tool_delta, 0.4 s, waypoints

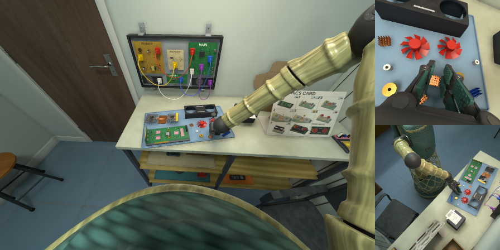R 174 641 554, 1 81 59, 100 0 -2, 23. Camera 680, 0 74 67, 100 0 0

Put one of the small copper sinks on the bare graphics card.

R509499487500500500497
